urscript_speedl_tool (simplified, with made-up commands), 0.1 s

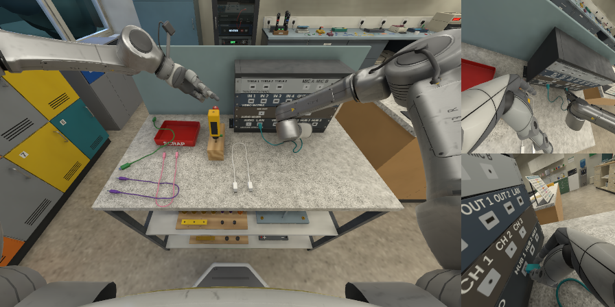R 328 486 616, 2 59 80, 100 4 -6, 5, tips 16 32 134, 18 58 136, 7 49 68, -11 47 60. L -54 252 486, 85 43 -31, 0 -59 -81, 74, tips 9 10 133, 17 -112 134, 6 -47 80, -11 -43 72. Base. Head 0 48. Camera 1411, 0 74 67, 100 0 0

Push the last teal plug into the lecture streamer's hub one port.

right: speedl(in_tool([0.001, -0.001, 0.019, 0.00, 0.00, 0.00]), a=5)
right: rq_move(255)
right: set_thumb([0.000, 0.000, 0.000])
right: set_index([0.000, 0.000, 0.000])
right: set_middle([0.000, 0.000, 0.000])
right: set_ring([0.000, 0.000, 0.000])
left: speedl(in_tool([0.000, 0.000, 0.000, 0.00, 0.00, 0.00]), a=5)
left: rq_move(74)
left: set_thumb([0.000, 0.000, 0.000])
left: set_index([0.000, 0.000, 0.000])
left: set_middle([0.000, 0.000, 0.000])
left: set_ring([0.000, 0.000, 0.000])
set_base([0.000, 0.000, 0.00])
set_head([0.00, 0.00])
